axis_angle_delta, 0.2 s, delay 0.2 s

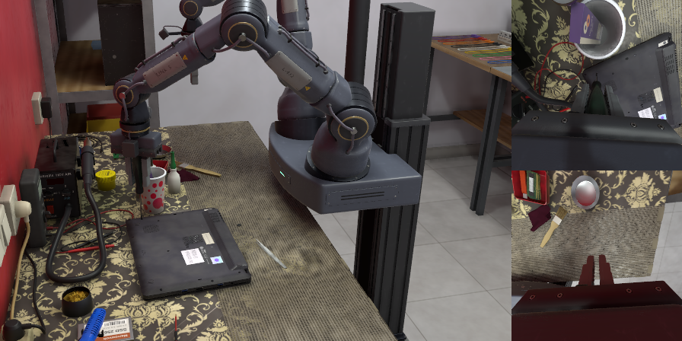R 341 -378 233, 0 0 -100, 0 -100 0, 8. L 547 95 126, 0 1 -100, -89 45 0, 26. Base. Camera 588 1452 747, -22 -89 -41, -97 23 1

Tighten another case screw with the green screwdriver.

right position: 0.0 0.0 0.0; gripper: 0.9
left position: -0.1 0.2 -0.4; rotation: 0.00 0.01 -1.00 51.5; gripper: 0.0
base: 0.0 0.0 0.0
